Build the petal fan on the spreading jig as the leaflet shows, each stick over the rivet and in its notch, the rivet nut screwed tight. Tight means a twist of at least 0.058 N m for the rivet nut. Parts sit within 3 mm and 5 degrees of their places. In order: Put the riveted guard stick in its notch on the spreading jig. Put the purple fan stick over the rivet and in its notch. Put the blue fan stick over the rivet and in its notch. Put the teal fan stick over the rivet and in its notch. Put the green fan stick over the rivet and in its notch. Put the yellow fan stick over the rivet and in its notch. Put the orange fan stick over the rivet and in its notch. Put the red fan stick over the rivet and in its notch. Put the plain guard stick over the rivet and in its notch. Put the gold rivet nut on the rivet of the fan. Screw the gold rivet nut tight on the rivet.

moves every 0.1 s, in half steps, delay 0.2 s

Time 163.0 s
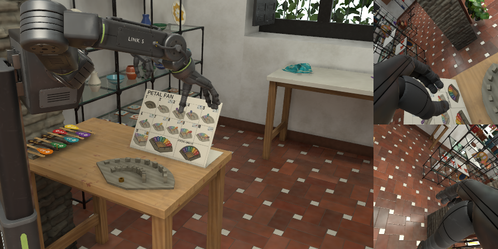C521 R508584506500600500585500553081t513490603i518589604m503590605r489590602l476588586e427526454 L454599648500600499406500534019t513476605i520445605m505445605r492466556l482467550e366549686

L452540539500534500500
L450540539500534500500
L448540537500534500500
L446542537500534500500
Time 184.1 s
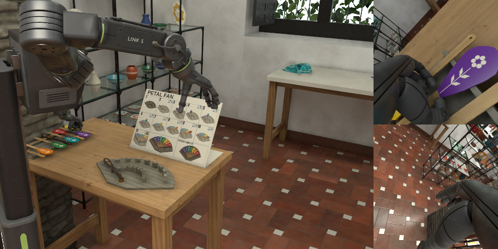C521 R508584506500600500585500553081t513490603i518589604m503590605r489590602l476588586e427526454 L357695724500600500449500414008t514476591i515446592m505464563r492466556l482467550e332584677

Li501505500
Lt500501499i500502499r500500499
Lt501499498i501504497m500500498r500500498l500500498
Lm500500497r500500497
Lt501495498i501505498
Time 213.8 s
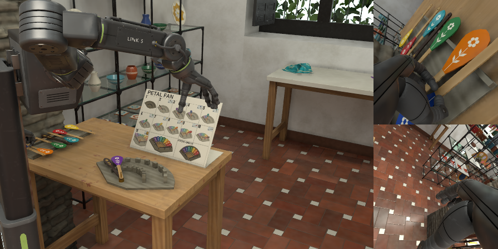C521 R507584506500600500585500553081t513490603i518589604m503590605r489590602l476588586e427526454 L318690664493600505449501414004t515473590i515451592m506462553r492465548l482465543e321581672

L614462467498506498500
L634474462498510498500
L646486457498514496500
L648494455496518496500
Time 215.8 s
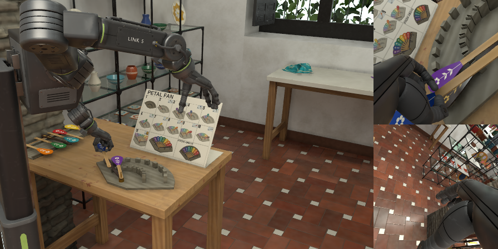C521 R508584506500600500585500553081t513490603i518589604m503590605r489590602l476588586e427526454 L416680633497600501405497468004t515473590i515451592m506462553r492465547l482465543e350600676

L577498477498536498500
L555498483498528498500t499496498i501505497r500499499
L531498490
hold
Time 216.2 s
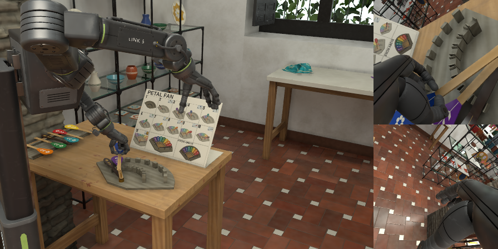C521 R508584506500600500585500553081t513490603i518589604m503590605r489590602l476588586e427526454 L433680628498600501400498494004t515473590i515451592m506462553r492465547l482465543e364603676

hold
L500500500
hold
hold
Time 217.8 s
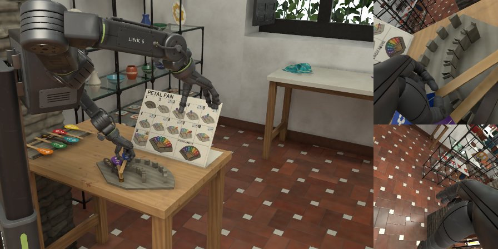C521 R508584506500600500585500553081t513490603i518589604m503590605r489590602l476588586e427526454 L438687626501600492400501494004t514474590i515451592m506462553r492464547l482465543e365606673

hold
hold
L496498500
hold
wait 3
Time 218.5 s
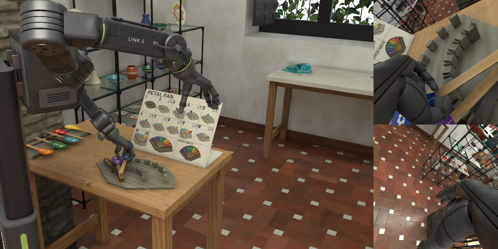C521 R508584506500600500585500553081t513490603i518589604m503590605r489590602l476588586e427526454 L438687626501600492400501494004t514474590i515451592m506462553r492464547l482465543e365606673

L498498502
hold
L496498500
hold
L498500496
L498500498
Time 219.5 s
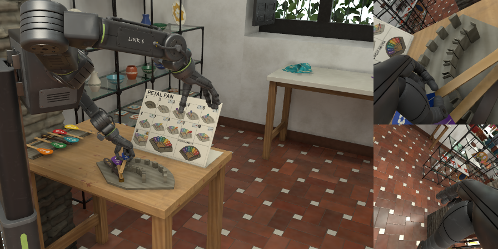C521 R508584506500600500585500553081t513490603i518589604m503590605r489590602l476588586e427526454 L437687626501600492400501494004t514474590i515451592m506462553r492464547l482465543e365606673

L498488500502500500500
L498480500502502502500e509486509
L500480500
hold
hold
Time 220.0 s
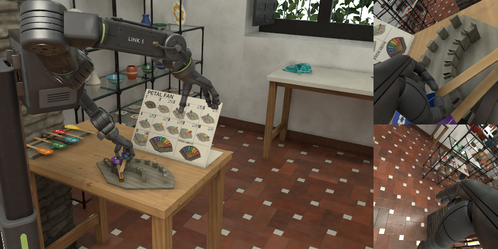C521 R508584506500600500585500553081t513490603i518589604m503590605r489590602l476588586e427526454 L437685626501600492400501494004t514474590i515451592m506462553r492464547l482465543e365606674

hold
hold
L496500500504500500500
L496502498508502502500
L496510498
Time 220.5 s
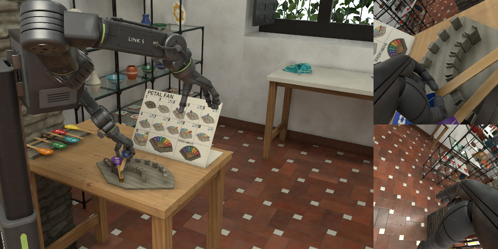C521 R508584506500600500585500553081t513490603i518589604m503590605r489590602l476588586e427526454 L438684626500600493400500495004t514474590i515451592m506462553r492464547l482465543e366604675

L498516498
L498516500502500500500
Lt502495498
hold
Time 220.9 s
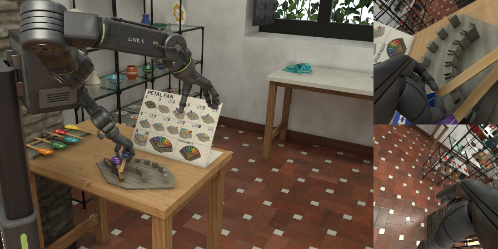C521 R508584506500600500585500553081t513490603i518589604m503590605r489590602l476588586e427526454 L437685626500600496400499496004t514474590i515451592m506462553r492464547l482465543e367605674

hold
hold
L498502498504500500500
L500502498508500500500
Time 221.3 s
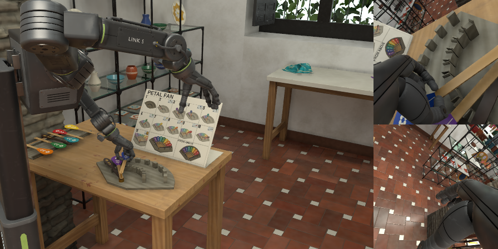C521 R508584506500600500585500553081t513490603i518589604m503590605r489590602l476588586e427526454 L437687626500600496400500496004t515474590i515451592m506462553r492464547l482465543e367606673

L500504498510502501500
L498504502508502502500
L498502500
L498502498
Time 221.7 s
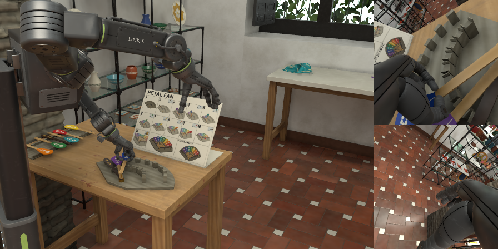C521 R508584506500600500585500553081t513490603i518589604m503590605r489590602l476588586e427526454 L438687626500600499400500496004t515474590i515451592m506462553r492464547l482465543e367607673

L498504498
L498508500
L498512502496500500500
L498514502
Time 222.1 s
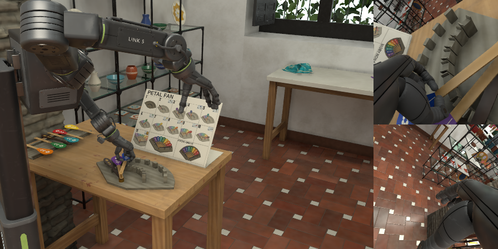C521 R508584506500600500585500553081t513490603i518589604m503590605r489590602l476588586e427526454 L438688626499600502400499497004t515474590i515451592m506462553r492464547l482465543e368607672

L498514500
L496512500496500498500
hold
hold
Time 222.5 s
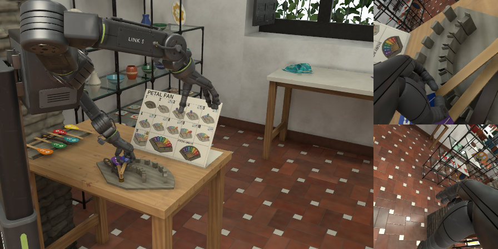C521 R508584506500600500585500553081t513490603i518589604m503590605r489590602l476588586e427526454 L438690626499600500400499497004t515474590i515451592m506462553r492464547l482465543e368608672

hold
hold
L498498498508500500500
L496490496516500499500
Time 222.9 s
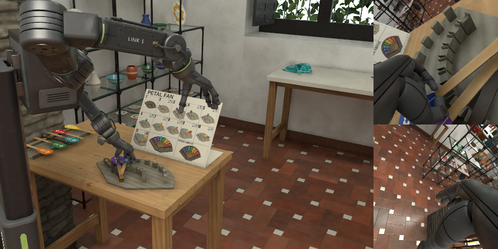C521 R508584506500600500585500553081t513490603i518589604m503590605r489590602l476588586e427526454 L438690626500600498400500497005t515474590i515451591m506462553r492464547l482465543e368608672

L496486498520500499500
L496484500520500499500
L498488500
L498494496
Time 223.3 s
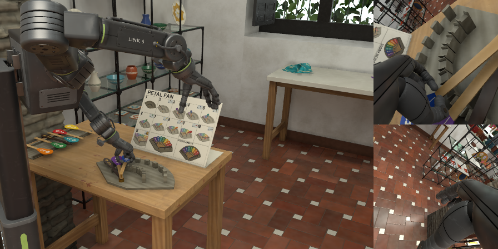C521 R508584506500600500585500553081t513490603i518589604m503590605r489590602l476588586e427526454 L437689626500600506400500497004t515474590i515451592m506462553r492464547l482465543e368609671

L498502498
L498508500498500500500
L498514502496500500500e504498500
L498516502
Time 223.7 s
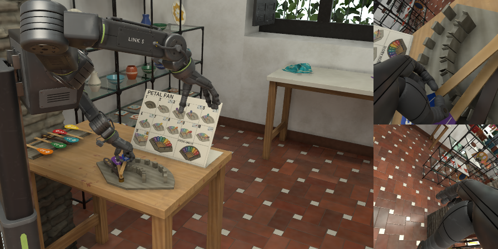C521 R508584506500600500585500553081t513490603i518589604m503590605r489590602l476588586e427526454 L437688626500599510400501497004t515474590i515451592m506462553r492464547l482465543e369610671

L498514500496500500500
L496510500
L496508500
L496508500498500500500
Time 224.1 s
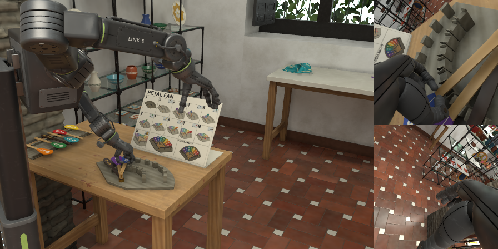C521 R508584506500600500585500553081t513490603i518589604m503590605r489590602l476588586e427526454 L438690626500600508400500497005t515474590i515451591m506462553r492464547l482465543e369609671

hold
hold
hold
L498500500508500500500
L498494498516500501500
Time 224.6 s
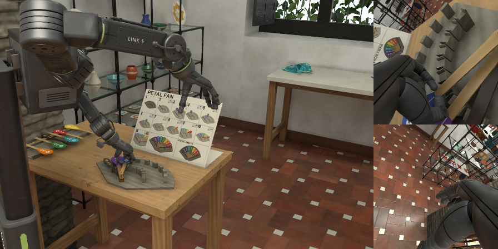C521 R508584506500600500585500553081t513490603i518589604m503590605r489590602l476588586e427526454 L437691626500600507400500497005t515474589i515451591m506462553r492464547l482465543e369609671

L496490500520500501500
L496486500518500503500
L498488500514500501500
L500494498
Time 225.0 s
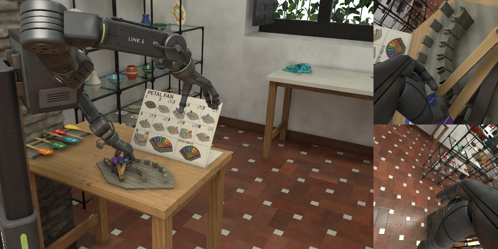C521 R508584506500600500585500553081t513490603i518589604m503590605r489590602l476588586e427526454 L437690626500599514400500497004t516474590i515451592m506462553r492464547l482465543e370610670

L500502498502500500500
L498508500498500500500
L496512500496500500500
L496514500496500500500t500494498
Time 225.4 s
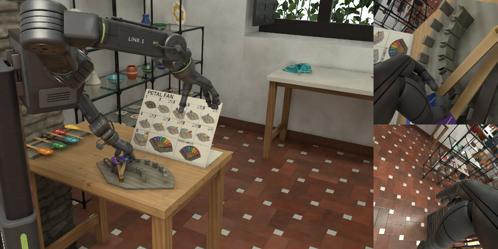C521 R508584506500600500585500553081t513490603i518589604m503590605r489590602l476588586e427526454 L438689626499598519400500497004t516474590i515451592m506462553r492464547l482465543e371611669

L496514500496500500500
L496514500496500500500
Lt500495499
L498510502
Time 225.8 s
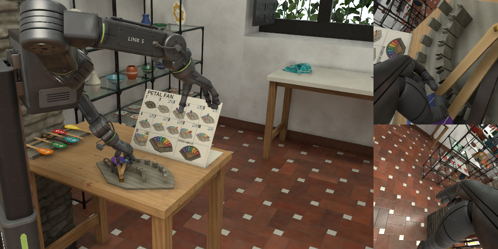C521 R508584506500600500585500553081t513490603i518589604m503590605r489590602l476588586e427526454 L437690626499599516400500497004t515473590i515451592m506462553r492464547l482465543e370611669

hold
hold
hold
hold
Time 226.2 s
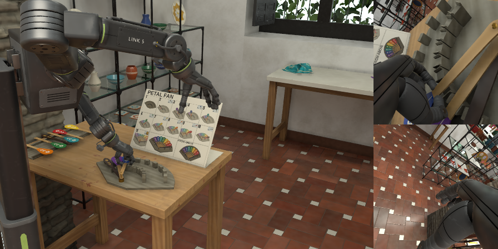C521 R508584506500600500585500553081t513490603i518589604m503590605r489590602l476588586e427526454 L437692626499599515400499497004t514473590i515451591m506462553r492464547l482465543e370611669

L496494498508500500500
L496488498516500501500
L494484498520500503500
L494482500520500503500e518502497
L498488500
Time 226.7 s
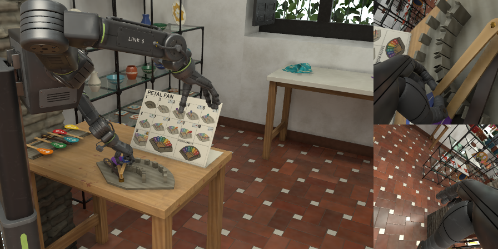C521 R508584506500600500585500553081t513490603i518589604m503590605r489590602l476588586e427526454 L437691626499598520400499497004t514473590i515451591m506462553r492464547l482465543e371612669

L502494498
L502502498
L500508500
L496512502498500500500
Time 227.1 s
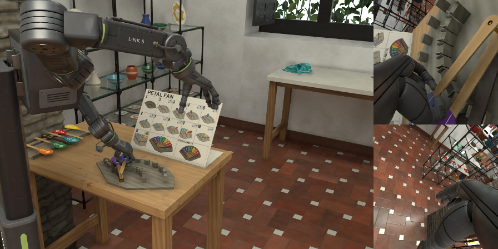C521 R508584506500600500585500553081t513490603i518589604m503590605r489590602l476588586e427526454 L437689626498596527400499497004t514473590i515451591m506462553r492464547l482465543e373612668

L496516502496500500500
L496514500494500500500
L496512500
hold
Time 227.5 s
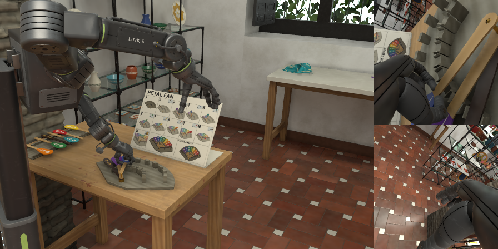C521 R508584506500600500585500553081t513490603i518589604m503590605r489590602l476588586e427526454 L437691627497596526400498497004t514473590i515451591m506462553r492464547l482465543e373613667

hold
L498500500t502494497
hold
hold
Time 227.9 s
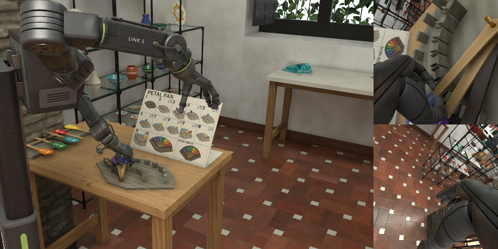C521 R508584506500600500585500553081t513490603i518589604m503590605r489590602l476588586e427526454 L437692626497597525400498497004t514473590i515451591m506462553r492464547l482465543e373613667

Lt500497499i500502499
L498500500t499500500i500501500
Lt500501500i500499500
Lt500502500i500499500
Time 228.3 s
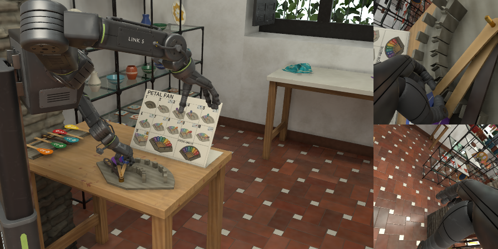C521 R508584506500600500585500553081t513490603i518589604m503590605r489590602l476588586e427526454 L437692627497597524400498497004t515473590i515451592m506462553r492464547l482465543e373613667

Lt500502500i500498499
Lt500503500i500497499
Lt500503500
Lt500501500i499496500m500501504r500501504l500501503
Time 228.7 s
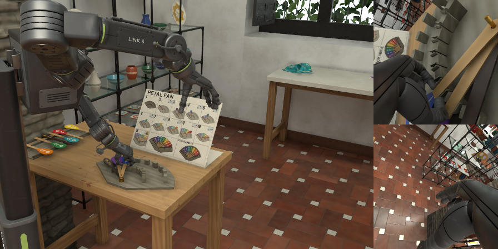C521 R508584506500600500585500553081t513490603i518589604m503590605r489590602l476588586e427526454 L437693627497597525400498497008t514476590i515449591m506462553r492464547l482465543e373613667

hold
Lt500499500r500502502
L498500500r500501501
hold
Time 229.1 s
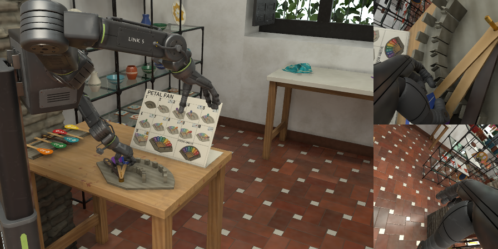C521 R508584506500600500585500553081t513490603i518589604m503590605r489590602l476588586e427526454 L437693626497597525400498497011t514477590i514444591m506463556r492465550l482466545e373613667

Lm500500503r500500502l500500501
L498498500
L496494500l500500501
L496488500r500500502l500500501
L496478500m500501502l500500501
L498466500r500501502l501501503
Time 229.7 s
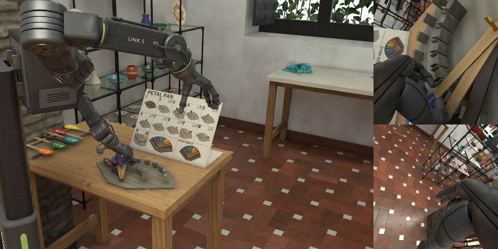C521 R508584506500600500585500553081t513490603i518589604m503590605r489590602l476588586e427526454 L437692626497597525400498497011t514477590i514444591m506463559r492466552l481466546e373613667

L494456508m500500502r500500502
L488452527498500498500r500500502
L475454552
L461462579494504500500e443434550
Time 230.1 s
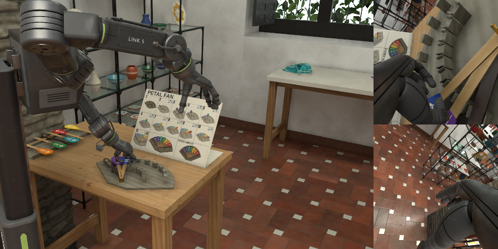C521 R508584506500600500585500553081t513490603i518589604m503590605r489590602l476588586e427526454 L437688627497597524400498497010t514477590i514444591m506464561r492466554l482467549e372611669

L446470599494508502500e425418553
L433478618492516502500e411404552
L423486625492522502500e404402540
L419492621490526505500
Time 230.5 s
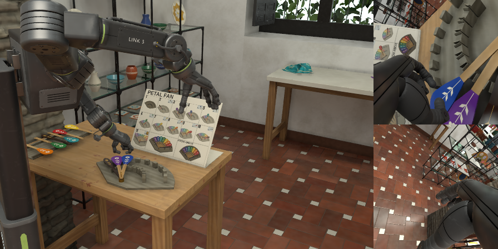C521 R508584506500600500585500553081t513490603i518589604m503590605r489590602l476588586e427526454 L432682637498597522400498499010t514477590i514444591m506463562r492466555l482467550e364603676

L423496609490528505500
L428496593492530504500
L433498580492532504500
L438498570494532504500
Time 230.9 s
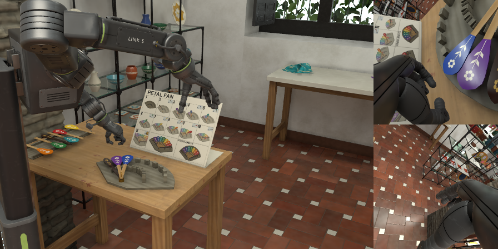C521 R508584506500600500585500553081t513490603i518589604m503590605r489590602l476588586e427526454 L421680656498598518401496512010t514477590i514444591m506463562r492466556l482467550e350588682

L440500564494532504500
L442500560494534504500
L445498555494534504500
L449496551496532502500e521454513
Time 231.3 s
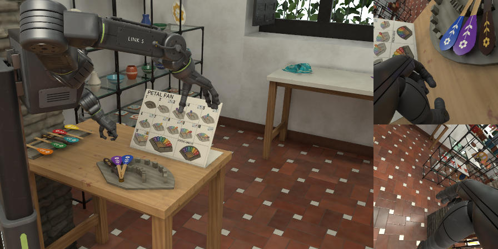C521 R508584506500600500585500553081t513490603i518589604m503590605r489590602l476588586e427526454 L411680668499599515405494530010t514477590i514444591m506463562r492466556l482467550e344579683

L451498547496530504500e500472504
L445500543496534506500e484490497
L431502546495544510500e478500493
L419502555495554510500e475506491
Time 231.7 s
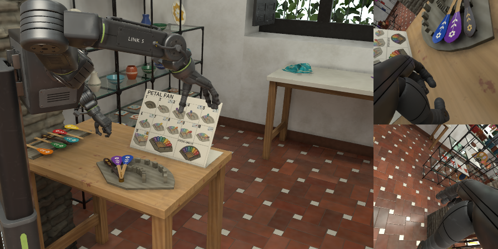C521 R508584506500600500585500553081t513490603i518589604m503590605r489590602l476588586e427526454 L403679676501599513412495547010t514477590i514444591m506463562r492466556l482467550e346571685

L408502562494566508500e477514491
L400500564494574508500e486518493
L390500565492584506500e498524496
L386502563492592506500e512526499
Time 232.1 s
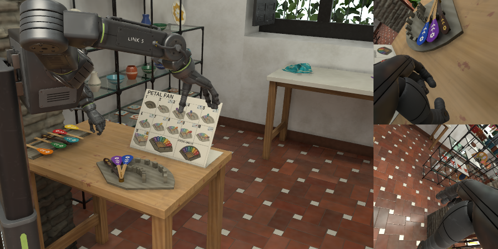C521 R508584506500600500585500553081t513490603i518589604m503590605r489590602l476588586e427526454 L392680684500600510428493569010t514477590i514444591m506463562r492466556l482467550e342572684

L379508557492600506500
L379516553492604506500
L379526547492608504500
L386536541492606504500
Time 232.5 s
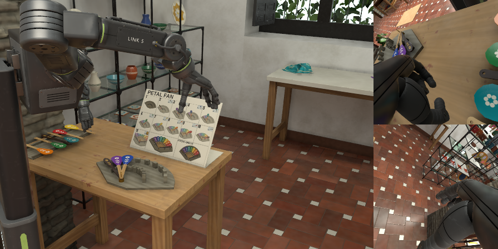C521 R508584506500600500585500553081t513490603i518589604m503590605r489590602l476588586e427526454 L374680695500600506468494595010t514477590i514444591m506463562r492466556l482467550e342575683

L400542532494596502500
L417540523496580502500
L437534516496562500500
L457526511498544500500
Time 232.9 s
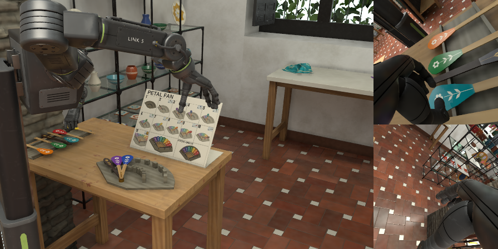C521 R508584506500600500585500553081t513490603i518589604m503590605r489590602l476588586e427526454 L356685702500600502524498597010t514477590i514444591m506463562r492466556l482467550e348582683

L476516505500526500500
L490508501500514500500
hold
hold
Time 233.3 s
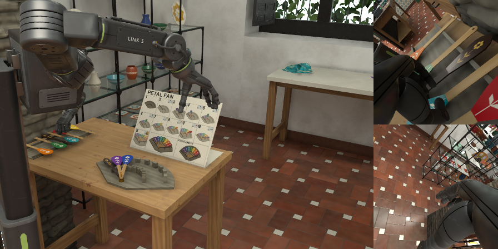C521 R508584506500600500585500553081t513490603i518589604m503590605r489590602l476588586e427526454 L347690705500600500550500586010t514477590i514444591m506463562r492466556l482467550e351586682

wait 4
L500500498
hold
hold
hold
L496508498
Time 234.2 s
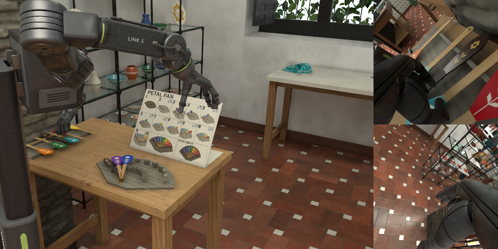C521 R508584506500600500585500553081t513490603i518589604m503590605r489590602l476588586e427526454 L347690705500600500552500585010t514477590i514444591m506463562r492466556l482467550e351587682

L492516498500498502500
L492524500
L496526500
L498522500
L500516498
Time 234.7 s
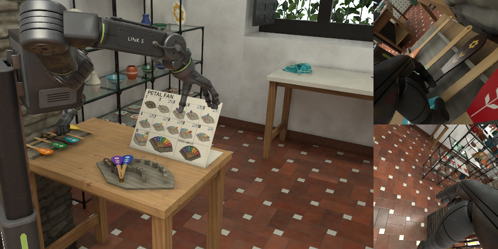C521 R508584506500600500585500553081t513490603i518589604m503590605r489590602l476588586e427526454 L346692705499600500552501585010t514477590i514444591m506463562r492466556l482467550e352589682

L498508498
hold
hold
hold
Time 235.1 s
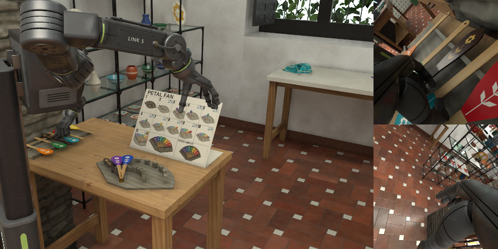C521 R508584506500600500585500553081t513490603i518589604m503590605r489590602l476588586e427526454 L346695705499600499552501586010t514477590i514444591m506463562r492466556l482467550e354593680

hold
Lt500498500i500502500
Lt500495500i500504500
hold
Li500504500
Li500504500
Lt500501500i500502500
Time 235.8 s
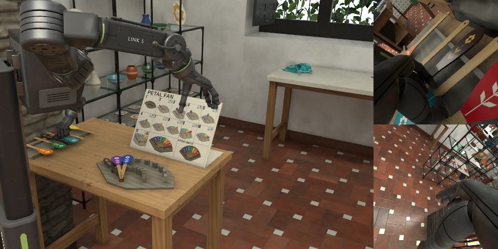C521 R508584506500600500585500553081t513490603i518589604m503590605r489590602l476588586e427526454 L346695705499600500552501586005t514473590i515447591m506463562r492466556l482467550e354593680

Li500501499
Lt501498498i501503498m500500498r500500497l500500498
Lm500500497
Lt501496498i501504499
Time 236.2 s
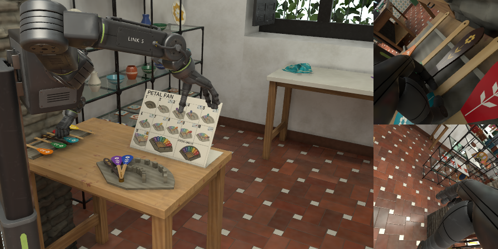C521 R508584506500600500585500553081t513490603i518589604m503590605r489590602l476588586e427526454 L346695705499600500552501586004t514473590i515449591m506463562r492466556l482467550e354593680

Lm500500497r500500498l500500498
Lt500495499i500504499r500500498
Lm500500497r500500498l501499498
Li500505498r500500498l501499498
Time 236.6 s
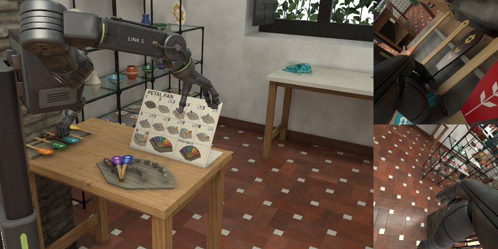C521 R508584506500600500585500553081t513490603i518589604m503590605r489590602l476588586e427526454 L346695705499600500552501586004t515473590i516450591m506463559r492466552l482467547e354593680

Lt501495498m500500498r500500498
L500498500m500500498r500500498l500500498
L500494498
L500482498
